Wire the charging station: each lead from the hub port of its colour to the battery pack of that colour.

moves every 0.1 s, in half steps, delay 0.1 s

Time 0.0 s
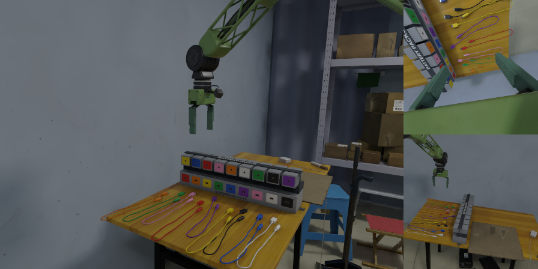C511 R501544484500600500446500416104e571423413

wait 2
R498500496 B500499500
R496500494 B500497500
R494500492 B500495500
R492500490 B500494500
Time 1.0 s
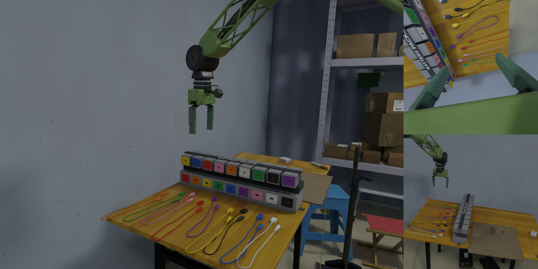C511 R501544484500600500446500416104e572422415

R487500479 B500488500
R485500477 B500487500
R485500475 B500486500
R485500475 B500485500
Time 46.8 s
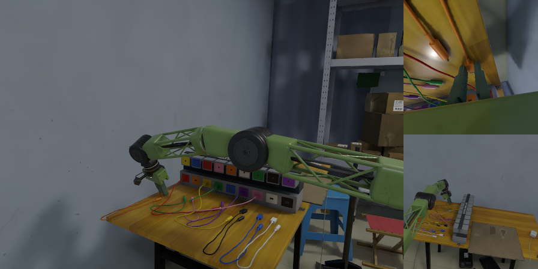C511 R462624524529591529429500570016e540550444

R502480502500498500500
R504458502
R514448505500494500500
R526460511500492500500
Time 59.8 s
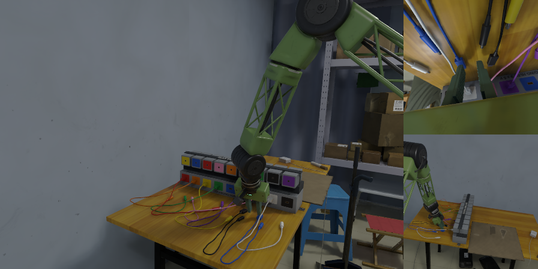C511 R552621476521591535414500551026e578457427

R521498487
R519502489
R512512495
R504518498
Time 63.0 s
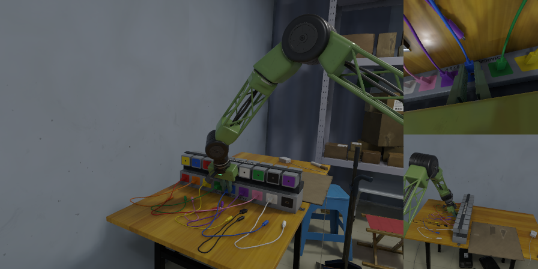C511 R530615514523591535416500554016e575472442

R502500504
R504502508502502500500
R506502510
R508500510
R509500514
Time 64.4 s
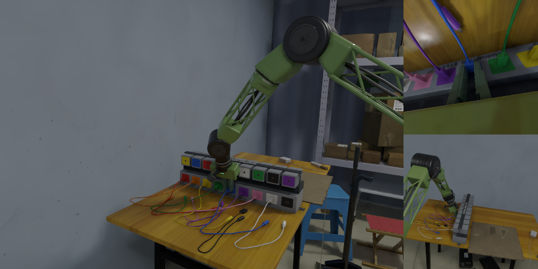C511 R532615517522591534416500554016e577472444

R500500500
hold
hold
R498498498
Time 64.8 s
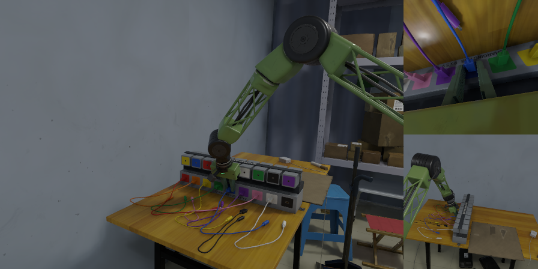C511 R532615517523591535416500554026e577472444

R495482488500500500500
R491468474498500500500
R498470456498504500500
R509486442498510500500
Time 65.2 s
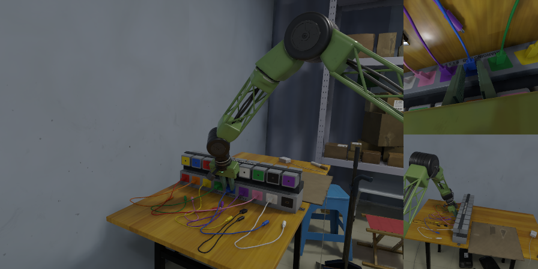C511 R531611513523591535416500555026e577468440

R527498427500514500500
R544506416500518500500
R552510410500520500500
R552516414498518500500
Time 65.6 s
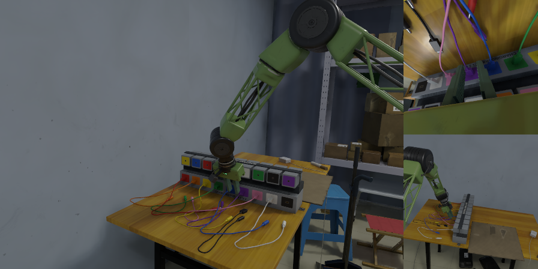C511 R538610496526591532423500564026e578461432

R543518426498516500500
R533516443500514500500
R520518467
R509516486498504500500
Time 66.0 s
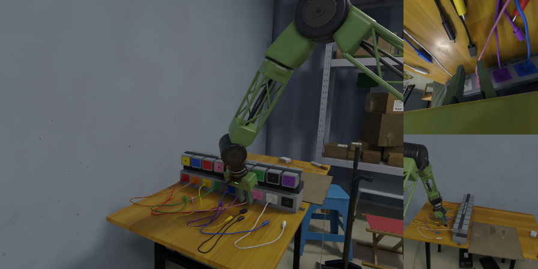C511 R546614481529591529430499572026e577458428

R502512496
hold
hold
hold
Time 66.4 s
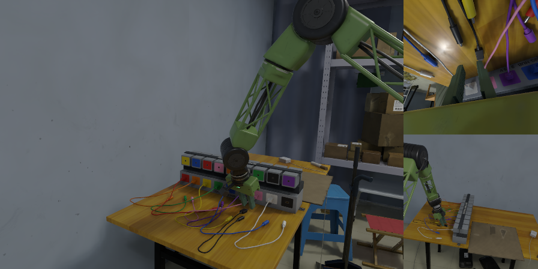C511 R547616480530591528431500573026e577459428

R502510500
R502520500
R500522502
R498516502
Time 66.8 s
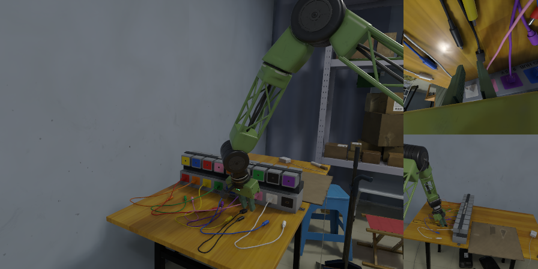C511 R547619480530591528431500573026e575462429

R492508510
R485504515500498500500
R483502519
R483502517
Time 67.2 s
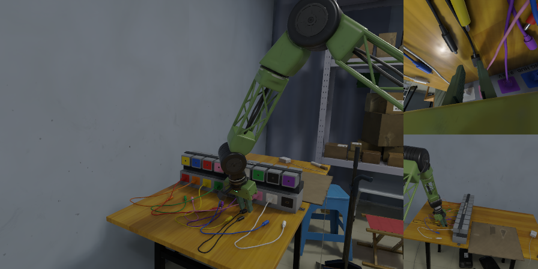C511 R544621483530591528431500572026e574464431

R489510512
R496516504
R498514502
R500508500500500500483
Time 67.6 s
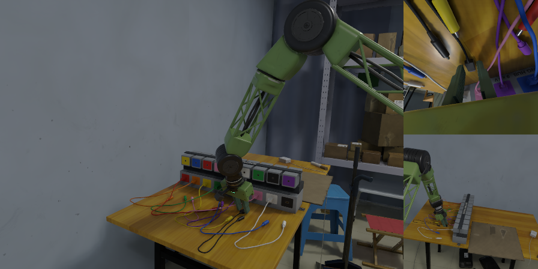C511 R543623485530591528431500572026e573466432

hold
R500502500
R500502502
hold
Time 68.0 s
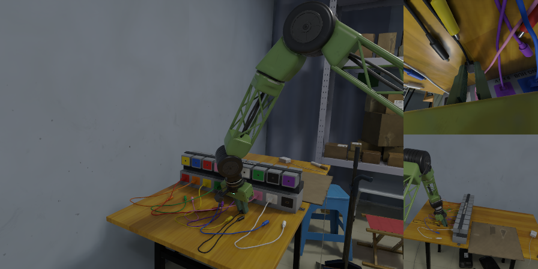C511 R543624485530591528431500572016e572467432

hold
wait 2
R489496487
R477488477
R477470479502498500500
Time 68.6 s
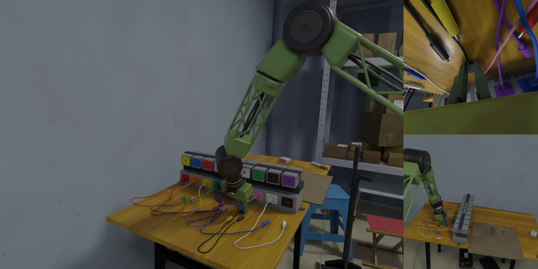C511 R541623483530591528431500572016e571466430

R487458487500496500500
R496460490500496500500
R505472486
R514484467500496500500
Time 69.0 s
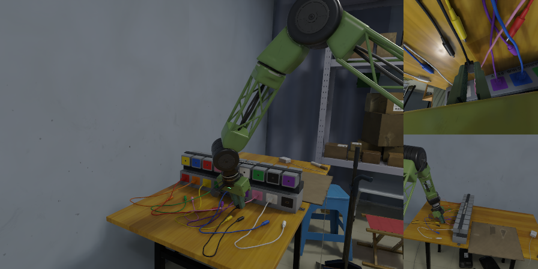C511 R539615480529591529429500570016e574461426

R523490443500494500500
R530498421498494500500
R534504411498494500500
R536504410500494500500
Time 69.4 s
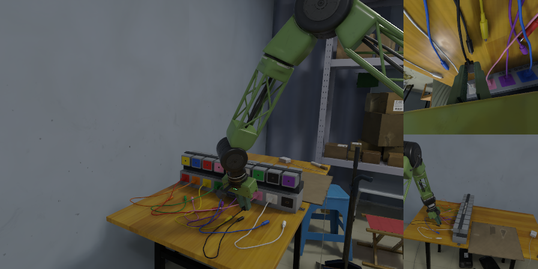C511 R544614466528591530426500567016e575454417

R534504411500494498500
R534502423498494498500
R533502441498494500500
R533504472
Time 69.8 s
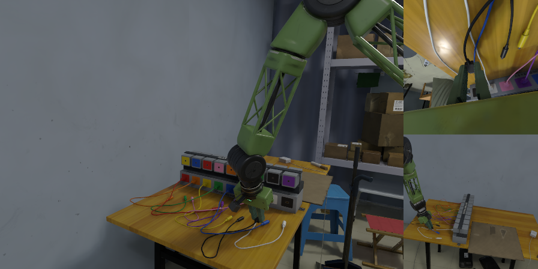C511 R551615448526591532423500563016e574450407

R536502504500498500500
R542500540500496500500
R547498566500494500500
R552498581498494500500
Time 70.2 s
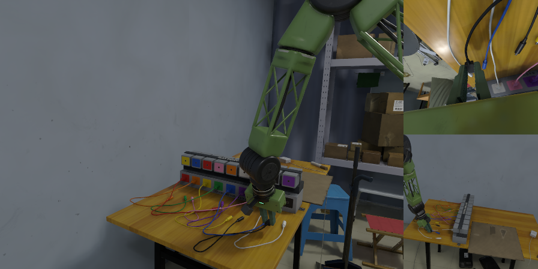C511 R560615452525591532421500561016e579448414

R552498583500492500500
R550498582500492500500
R546498578500494500500
R543500568502494500500
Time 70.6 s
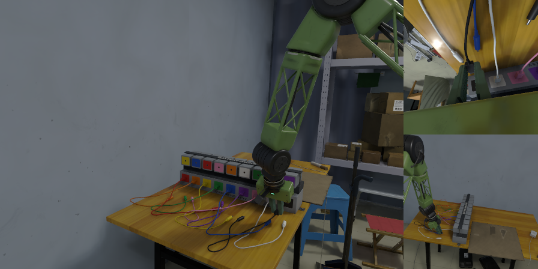C511 R572615470523592533418501557016e589448427

R538502554502494500500
R530502537
R523502523
R512502511
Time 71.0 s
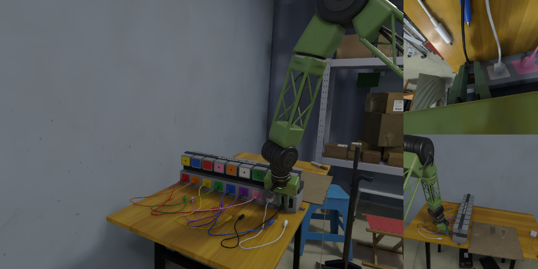C511 R579615480522591534416500554016e594448433

hold
R500500500
hold
hold
R502500502
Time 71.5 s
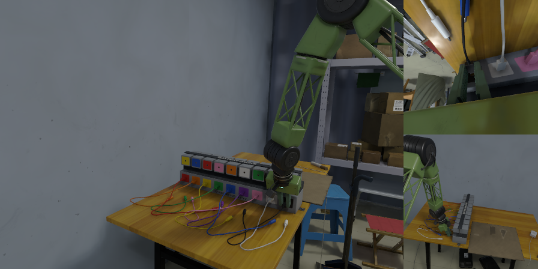C511 R580615481522591534416500554016e595448434

R504498506502500500500
R506498510
R508500510
R509502514
